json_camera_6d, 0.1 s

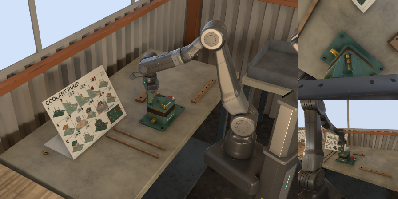R 0 2 1890, -1 84 55, -24 -53 81, 14. Base. Camera 1169, 1 -83 -55
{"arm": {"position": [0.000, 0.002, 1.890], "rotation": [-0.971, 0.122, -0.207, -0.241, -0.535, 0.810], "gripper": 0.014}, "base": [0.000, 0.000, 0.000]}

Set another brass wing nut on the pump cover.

{"arm": {"position": [0.001, 0.002, 1.891], "rotation": [-0.971, 0.124, -0.206, -0.240, -0.535, 0.810], "gripper": 0.040}, "base": [0.000, 0.000, 0.000]}
